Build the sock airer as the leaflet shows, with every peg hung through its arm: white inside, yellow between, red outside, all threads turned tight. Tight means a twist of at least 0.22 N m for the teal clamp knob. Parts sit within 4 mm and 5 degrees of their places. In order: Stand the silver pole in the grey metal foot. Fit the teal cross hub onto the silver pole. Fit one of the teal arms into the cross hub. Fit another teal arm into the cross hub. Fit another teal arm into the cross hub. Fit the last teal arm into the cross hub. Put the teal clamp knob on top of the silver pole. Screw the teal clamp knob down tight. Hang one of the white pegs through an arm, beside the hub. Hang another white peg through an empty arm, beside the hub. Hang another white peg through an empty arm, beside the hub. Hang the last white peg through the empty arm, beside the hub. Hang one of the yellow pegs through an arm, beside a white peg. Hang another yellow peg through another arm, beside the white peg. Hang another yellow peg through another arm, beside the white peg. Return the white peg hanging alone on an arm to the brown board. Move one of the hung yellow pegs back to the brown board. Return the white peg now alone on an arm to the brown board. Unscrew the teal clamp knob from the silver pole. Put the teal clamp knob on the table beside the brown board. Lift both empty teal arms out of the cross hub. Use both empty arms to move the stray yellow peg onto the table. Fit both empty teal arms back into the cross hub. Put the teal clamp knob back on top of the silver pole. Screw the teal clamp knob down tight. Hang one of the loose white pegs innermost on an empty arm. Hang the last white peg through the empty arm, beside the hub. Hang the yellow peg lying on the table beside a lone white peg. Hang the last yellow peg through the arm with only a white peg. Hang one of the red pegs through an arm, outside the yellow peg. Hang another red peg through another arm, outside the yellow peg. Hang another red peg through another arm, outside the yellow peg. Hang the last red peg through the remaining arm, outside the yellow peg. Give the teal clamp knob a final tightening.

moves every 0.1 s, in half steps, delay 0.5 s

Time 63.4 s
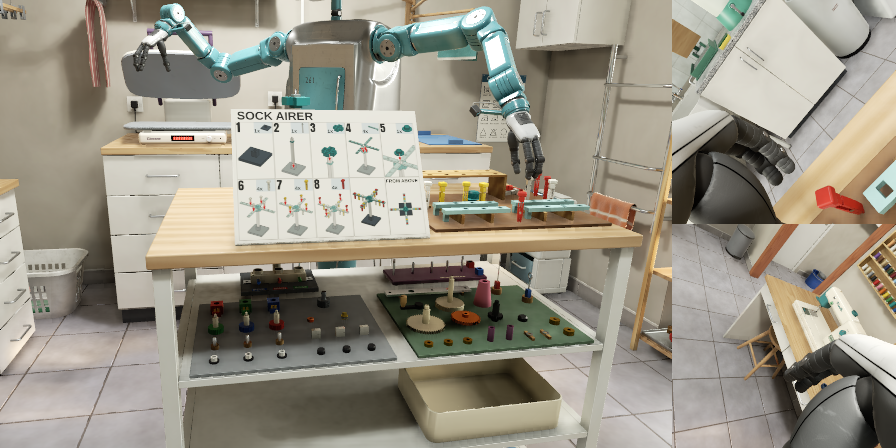C516 R334494729500600500441500419096t515488623i521606624m504606625e385492789 L614552548515599503482500598045t515481624i524420626m507420626e601466631

L511508502t500494499i500505499m500503499
Lt500502500i500501500m500499500
Li500499500
hold
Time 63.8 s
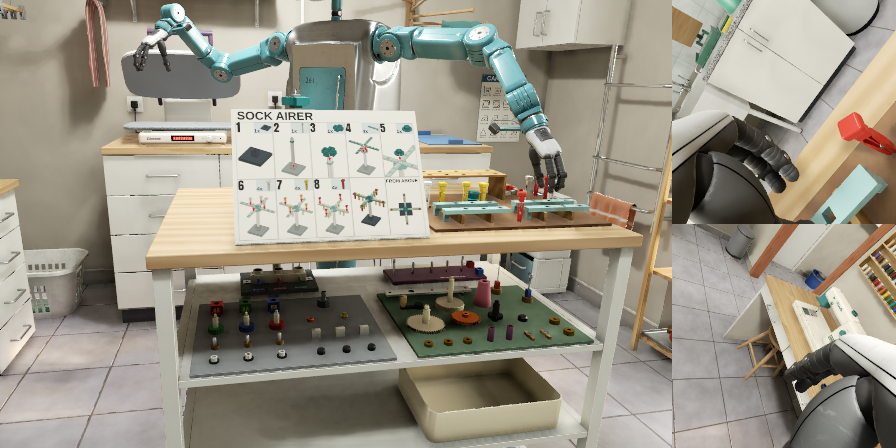C516 R335494729500600500441500419096t515488623i521606624m504606625e385492789 L629561551523597505482500598034t515478624i524428626m507428626e604476634

hold
L500514500501500497500
L501530502
L501540502
